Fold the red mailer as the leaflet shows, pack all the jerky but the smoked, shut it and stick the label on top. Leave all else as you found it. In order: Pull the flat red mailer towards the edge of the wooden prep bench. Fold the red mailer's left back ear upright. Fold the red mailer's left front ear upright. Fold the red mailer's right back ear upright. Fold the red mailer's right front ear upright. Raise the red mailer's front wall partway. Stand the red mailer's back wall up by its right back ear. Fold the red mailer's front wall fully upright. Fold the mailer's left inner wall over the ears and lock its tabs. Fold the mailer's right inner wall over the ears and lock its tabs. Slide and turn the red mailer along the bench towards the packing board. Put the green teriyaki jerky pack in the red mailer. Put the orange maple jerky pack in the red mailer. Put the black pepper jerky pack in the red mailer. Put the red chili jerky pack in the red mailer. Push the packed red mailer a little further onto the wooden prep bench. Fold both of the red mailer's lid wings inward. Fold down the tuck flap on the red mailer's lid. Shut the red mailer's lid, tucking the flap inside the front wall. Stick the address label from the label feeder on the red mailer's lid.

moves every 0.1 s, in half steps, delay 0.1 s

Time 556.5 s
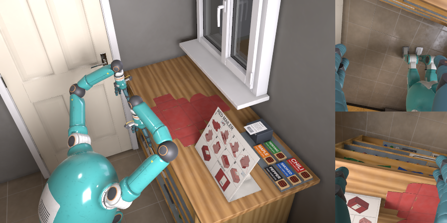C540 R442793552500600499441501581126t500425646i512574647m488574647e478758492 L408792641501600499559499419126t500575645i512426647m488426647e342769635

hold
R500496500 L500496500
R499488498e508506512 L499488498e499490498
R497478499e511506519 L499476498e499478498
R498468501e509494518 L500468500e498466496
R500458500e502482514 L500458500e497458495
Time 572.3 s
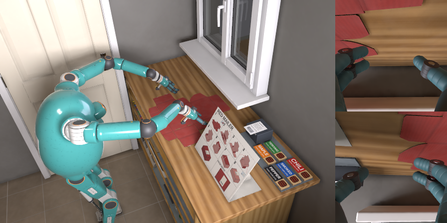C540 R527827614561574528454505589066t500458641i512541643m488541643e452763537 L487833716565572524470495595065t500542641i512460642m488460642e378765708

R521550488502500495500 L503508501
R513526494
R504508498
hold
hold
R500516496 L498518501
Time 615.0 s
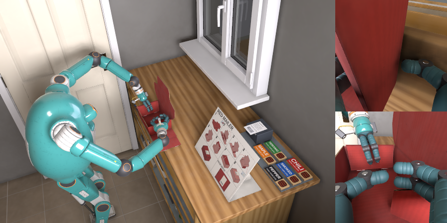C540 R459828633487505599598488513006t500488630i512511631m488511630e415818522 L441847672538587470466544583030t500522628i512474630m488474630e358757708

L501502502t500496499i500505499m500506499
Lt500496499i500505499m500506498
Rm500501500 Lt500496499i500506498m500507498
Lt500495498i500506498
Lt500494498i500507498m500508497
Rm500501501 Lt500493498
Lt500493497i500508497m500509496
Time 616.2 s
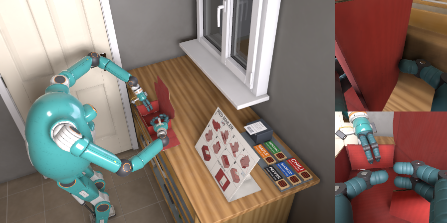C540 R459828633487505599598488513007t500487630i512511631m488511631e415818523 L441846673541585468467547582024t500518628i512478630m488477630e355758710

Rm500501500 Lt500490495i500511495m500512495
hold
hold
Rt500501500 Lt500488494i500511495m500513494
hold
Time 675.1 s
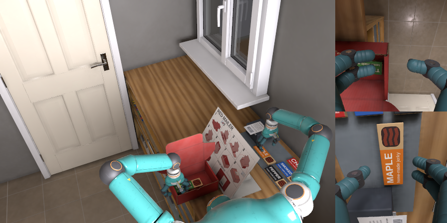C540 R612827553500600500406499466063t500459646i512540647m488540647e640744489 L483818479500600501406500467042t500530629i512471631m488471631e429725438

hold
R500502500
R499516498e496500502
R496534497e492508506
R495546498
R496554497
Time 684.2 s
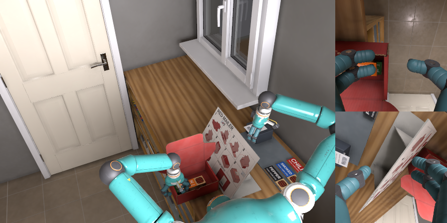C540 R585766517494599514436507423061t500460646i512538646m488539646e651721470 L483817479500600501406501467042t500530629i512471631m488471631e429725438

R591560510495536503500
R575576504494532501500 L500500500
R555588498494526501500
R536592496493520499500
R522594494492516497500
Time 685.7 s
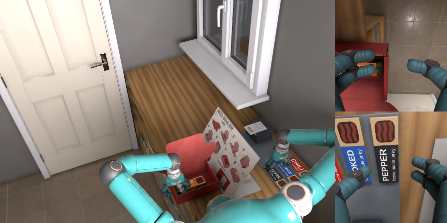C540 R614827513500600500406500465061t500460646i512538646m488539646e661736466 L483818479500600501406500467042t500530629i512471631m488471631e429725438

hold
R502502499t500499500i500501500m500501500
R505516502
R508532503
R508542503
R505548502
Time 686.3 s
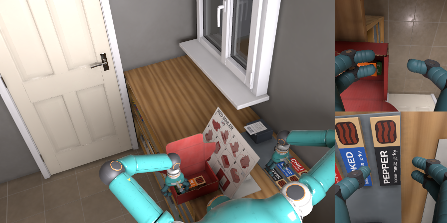C540 R615831514500600500406500465062t500459646i512539646m488539646e660737467 L483818479500600501406500467042t500530629i512471631m488471631e429725438

R504546503
R501538502
R500530500
R500522500
R500512500
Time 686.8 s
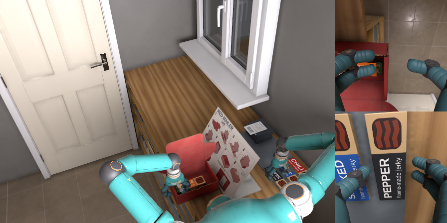C540 R616842514500600500406500465062t500459646i512539646m488539646e658740471 L483818479500600501406500467042t500530629i512471631m488471631e429725438

R500504500
hold
hold
Rt500508500i500492500m500492500
Rt500512500i500488500m500488500
Rt500512500i500489500m500488500
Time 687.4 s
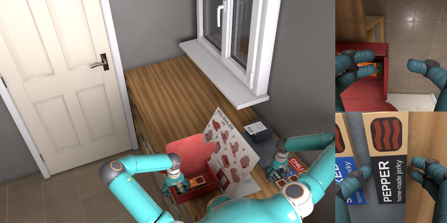C540 R616844514500600500406500465056t500463646i512536646m488536646e658741472 L483818479500600501406500467042t500530629i512471631m488471631e429725438

Rt500503499i500498500m500498500
Rt500506498i500496499m500496499
Rt500511497i500493498m500493498
hold
Rt500512497i500491498m500491498
Rt500512498
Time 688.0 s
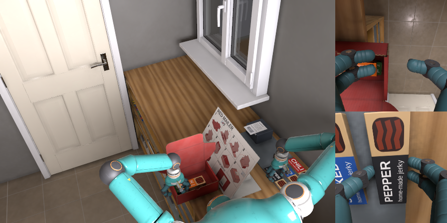C540 R616844514500600500406500465047t500468645i512531646m488531646e658741472 L483818479500600501406500467042t500530629i512471631m488471631e429725438

hold
R500490500t500511498
R500472500
R496444502503496501500
R494414505504490500500
R490390507507484501500
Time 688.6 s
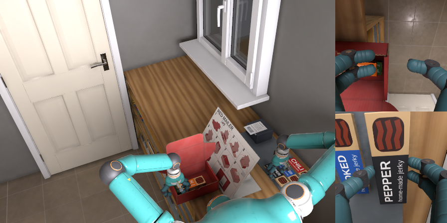C540 R615835514500600501407500463047t500468645i512531646m488531646e660739469 L483818479500600501406500467042t500530629i512471631m488471631e429725438

R488380508507482501500
R487378510507484501500
R487378510507484501500
R486378509507482501500
R485378510507480501500
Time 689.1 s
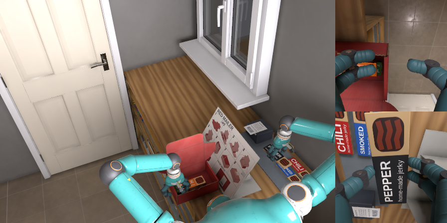C540 R612802517498600509414503449047t500468645i512531646m488531646e664733459 L483818479500600501406500467042t500530629i512471631m488471631e429725438

R473380508507478501500e489476501
R453386504507474501500e478468515
R431400500506468499500
R411422494505462496500
R395444488504460494500
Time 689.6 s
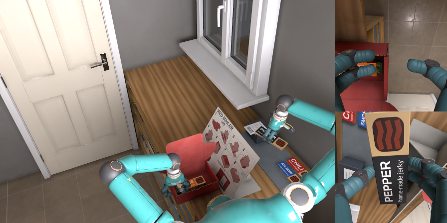C540 R599772518494599514430506429047t500468645i512531646m488531646e660726461 L483818479500600501406500467042t500530629i512471631m488471631e429725438

R384466484504458494500
R378486481502456495500
R378502481501456493500e419468554
R380516480501456493500
R381530479502456495500
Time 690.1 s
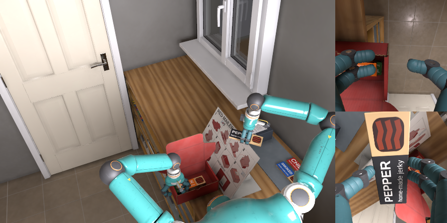C540 R567766514495599514465512407047t500468645i512531646m488531646e641717477 L483818479500600501406500467042t500530629i512471631m488471631e429725438

R383542478500456496500
R388550478500458496500e406504545
R394558482499462494500e405508538
R399568484497464495500e402518536
R405580486496468495500e405532534
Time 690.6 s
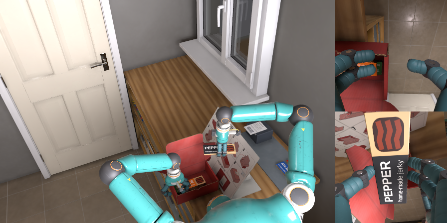C540 R536779508496599511505512401047t500468645i512531646m488531646e615716490 L483817479500600501406500467042t500530629i512471631m488471631e429725438

R413586488494472496500e410542530
R421594493494478496500e416552524
R431602495494482496500e421560520
R437606497492484497500e425566516
R440608500492486497500e427572510
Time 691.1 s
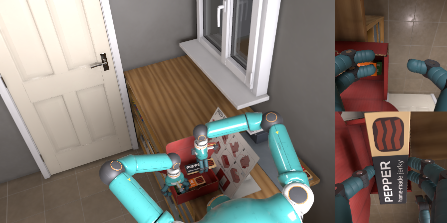C540 R514805506499600504528504404047t500468645i512531646m488531646e589729497 L483817479500600501406500467042t500530629i512471631m488471631e430725438

R451602508495490498500e438570505
R465594519497494499500e454566502
R480588523e470560501
R489576519e480550501
R495558513501500502500e488536499
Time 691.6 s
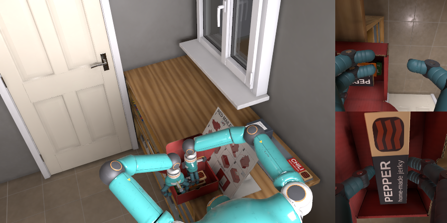C540 R504832509501600500534499406047t500468645i512531646m488531646e574748499 L483818479500600501406500467042t500530629i512471631m488471631e429725438

R499540507
R501520502
hold
Rt500506499i500496499m500496499
R500500500t500501500i500500501m500500501
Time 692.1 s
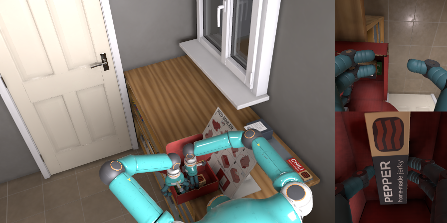C540 R504839510500600500534500406047t500467645i512532646m488532646e572754499 L483818479500600501406500467042t500530629i512471631m488471631e429725438

Rt500498500i500502500m500502500
Rt500497500i500503500m500503500
Rt500496500i500503500m500503500
Ri500503500m500503500
Rt500497500
Ri500502500m500502500
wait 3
R501476497
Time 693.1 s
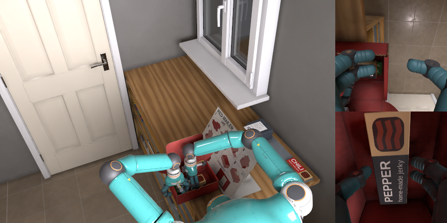C540 R504839510500600500534500406058t500462646i512537646m488537647e572754499 L483818479500600501406500467042t500530629i512471631m488471631e429725438

R504446494t500498500i500502500m500502500
R514414487501506502500
R528396480503512501500e540424501
R541386485505522502500e556414496
R556388491506532504500e569418492
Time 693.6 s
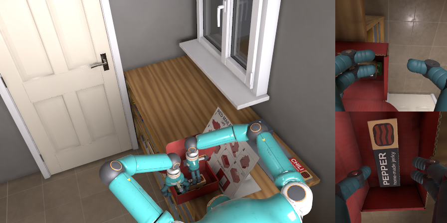C540 R507822508499600501530502405061t500460646i512538646m488538647e578742499 L483818479500600501406501467042t500530629i512471631m488471631e429725438

R561388498507536506500e576424488
R564390499506538504500e575430482
R569394500504542505500e577434475
R574396502505548506500
R588410507505556506500
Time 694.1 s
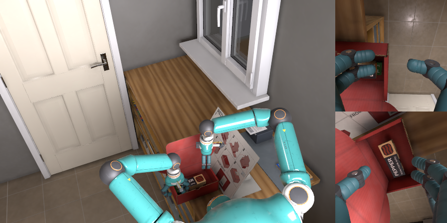C540 R523792507496599509496509401062t500460646i512538646m488539647e599721495 L483818479500600501406501467042t500530629i512471631m488471631e429725438

R597424514503564507500
R607436520502570508500e597474458
R612446522500574509500e595480453
R614450521498576510500
R615452523498578510500
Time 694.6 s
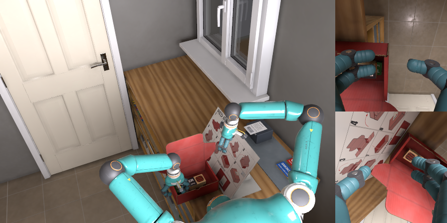C540 R551771511496599515438510422062t500460646i512538646m488539647e625712484 L483818479500600501406501467042t500530629i512471631m488471631e429725438

R618466526498578510500
R622480528498580510500
R624498527498578510500e573524450
R624512527499578512500e570528447
R623518530501578511500
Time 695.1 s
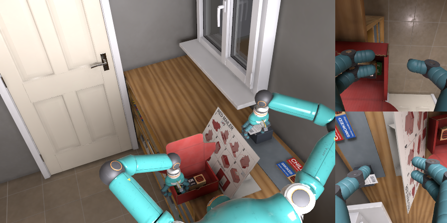C540 R584764518498599516401500486062t500460646i512538646m488539647e648717470 L483818479500600501406501467042t500530629i512471631m488471631e429725438

R621520531498576510500
R623520530499576512500
R622524528501574511500
R613538524499570507500
R600554519498562505500
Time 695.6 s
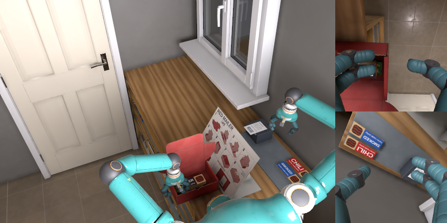C540 R617769526499599517417490555062t500460646i512538646m488539647e662726458 L483818479500600501406501467042t500530629i512471631m488471631e429725438

R584570513497550504500
R566582508496538502500
R550592503493526499500
R537594498493518499500
R530596497494514496500
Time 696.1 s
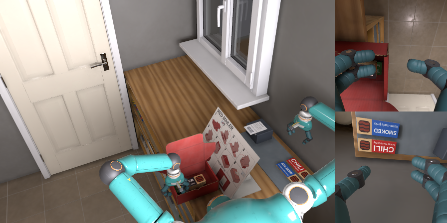C540 R639789528503599512449491586062t500460646i512538646m488539647e667732453 L483818479500600501406501467042t500530629i512471631m488471631e429725438

R527596496494512496500
R526596494493512499500
R524592495493512499500
R521578497495510498500e487504524
R516560497497506499500e490502520
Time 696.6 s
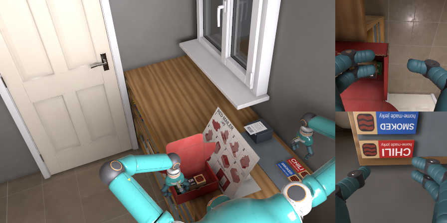C540 R647816527506600504461498592062t500460646i512538646m488539647e666735457 L483818479500600501406500467042t500530629i512471631m488471631e429725438

R508530498e494500510
R504510498500502500500
hold
hold
Ri500501500m500501500
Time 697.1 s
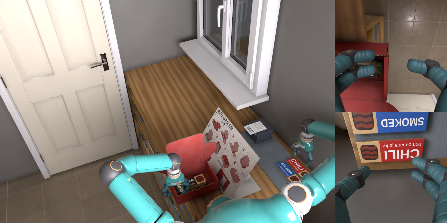C540 R649824526506600503464500593062t500460646i512538646m488539647e664735460 L483818479500600501406500467042t500530629i512471631m488471631e429725438

Rt500490501i500510501m500510501
Rt500469498i500529499m500532499
Rt500451489i500548491m500546492
Rt500450480i500548484m500551481
Rt500468483i500533485m500535482
Rt500484488i500520487m500519487
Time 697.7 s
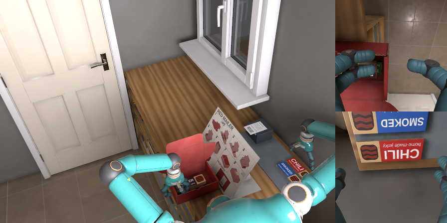C540 R649824526506600503464500593126t500414638i512582641m488583641e664735459 L483818479500600501406500467042t500530629i512471631m488471631e429725438

Rt500495495i500510493
Rt500496495m500503498
Rt500498497
R500506500t500504504i500494504m500494504
R500520500i500494504m500494504
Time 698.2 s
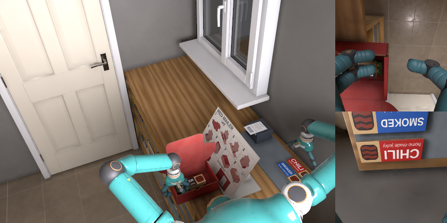C540 R649824526506600503464500593126t500399626i512602629m488601629e664735459 L483818479500600501406500467042t500530629i512471631m488471631e429725438

R501536502i500494503
R501548502t500505504i500495502m500495502
R499550503t500502501i500499500m500499500
R499544503t500505504i500498502m500497502e495516518
R500532500t500500501i500499501m500499500
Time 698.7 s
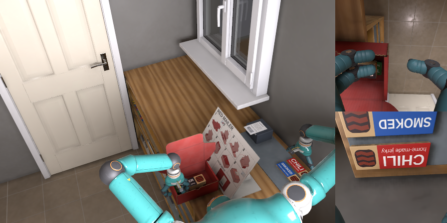C540 R649834526506600502464500593126t500405632i512592634m488593634e662736464 L483818479500600501406500467042t500530629i512471631m488471631e429725438

R500518500t500503502i500495503m500496502
R498502501t500501500i500499500m500499500
Rt500501500
Rt500499500
R500504500t500498499
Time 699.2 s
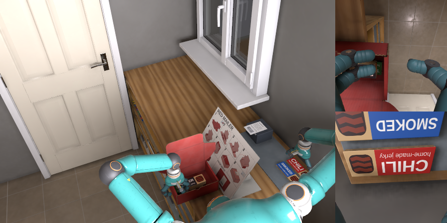C540 R649838526506600503464500593126t500408634i512591635m488591635e662738465 L483818479500600501406501467042t500530629i512471631m488471631e429726438

R500512500499500503500t500502501i500497502m500498502
R503520501500500504500t500501501i500500501m500500501
R503522501501500506500t500505503i500497502m500497502
R500522500t500508505i500495503m500494503
R500518500499500503500t500500501i500499500m500499500
